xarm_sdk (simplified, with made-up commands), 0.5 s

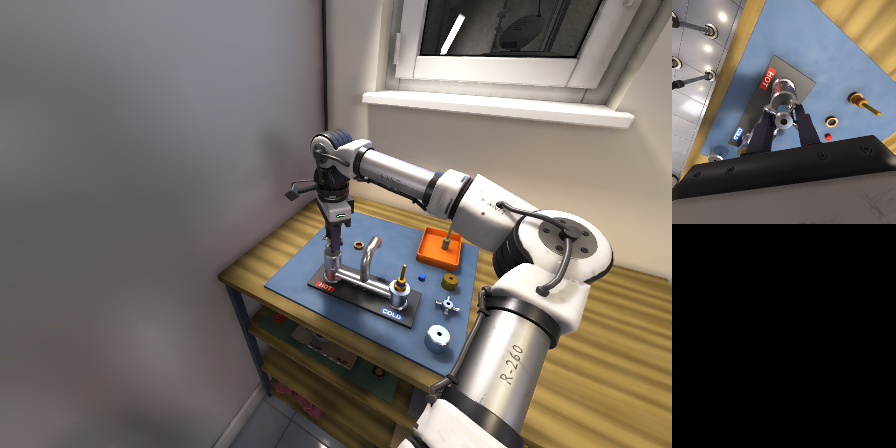R 712 146 143, 0 0 -100, 85 53 0, 30. Base. Camera 255 22 526, 79 20 -58, 25 -97 0
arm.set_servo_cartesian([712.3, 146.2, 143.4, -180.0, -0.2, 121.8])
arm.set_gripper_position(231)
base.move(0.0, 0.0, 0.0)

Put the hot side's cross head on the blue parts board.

arm.set_servo_cartesian([714.2, 150.8, 168.4, -180.1, -0.1, 121.8])
arm.set_gripper_position(1)
base.move(-0.1, 0.0, 0.0)
